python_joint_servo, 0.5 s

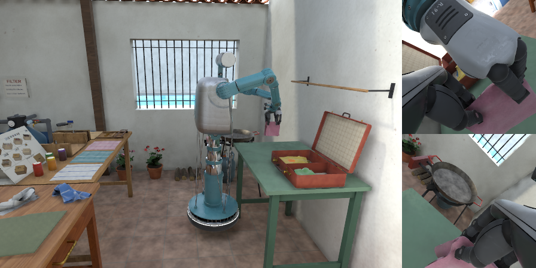R joints 117 7 -146 90 8 23 89, 446 -3 229, 0 0 -100, -2 100 0, 5, tips 15 28 125, 22 48 125, 6 50 126. L joints 88 13 -100 63 119 -51 -53, 524 -14 228, 0 -1 -100, -1 100 -1, 5, tips 15 -31 125, 21 -51 126, 5 -51 126. Torso joints 399. Base. Camera -248 -1891 682, 7 96 -27, 100 -7 0
right.servo_j([2.043, 0.117, -2.546, 1.573, 0.145, 0.409, 1.559])
right.gripper.move(0.005)
right.move_thumb(0.015, 0.028, 0.125)
right.move_index(0.022, 0.048, 0.125)
right.move_middle(0.006, 0.050, 0.126)
left.servo_j([1.529, 0.229, -1.738, 1.093, 2.081, -0.888, -0.919])
left.gripper.move(0.005)
left.move_thumb(0.015, -0.031, 0.125)
left.move_index(0.021, -0.051, 0.126)
left.move_middle(0.005, -0.051, 0.126)
torso.move(0.399)
base.move(0.000, 0.000, 0.000)

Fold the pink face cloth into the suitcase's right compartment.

right.servo_j([2.042, 0.120, -2.545, 1.575, 0.145, 0.409, 1.557])
right.gripper.move(0.000)
right.move_thumb(0.018, 0.059, 0.113)
right.move_index(0.019, 0.030, 0.116)
right.move_middle(0.005, 0.038, 0.120)
left.servo_j([1.529, 0.227, -1.738, 1.093, 2.080, -0.887, -0.917])
left.gripper.move(0.000)
left.move_thumb(0.018, -0.064, 0.112)
left.move_index(0.019, -0.031, 0.116)
left.move_middle(0.005, -0.040, 0.120)
base.move(0.000, -0.049, 0.000)
